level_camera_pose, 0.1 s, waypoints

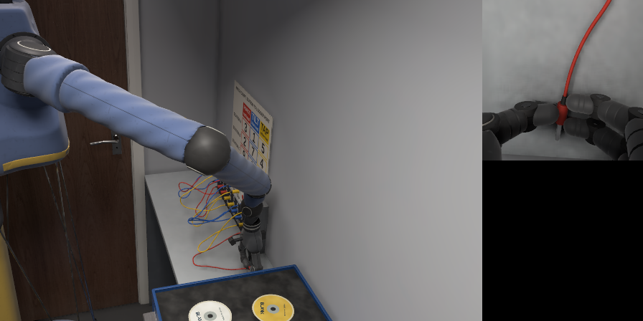R 101 1138 1396, 6 100 1, -31 1 95, 6, tips 0 -16 159, 15 13 160, -15 12 160. Base. Camera 1144, 3 45 89, 100 -6 0
R525784599506600501469501595006t500500500i500500500m500500500 B500500500

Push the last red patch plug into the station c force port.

R525784599506600501469501595000t500504497i500497498m500496498
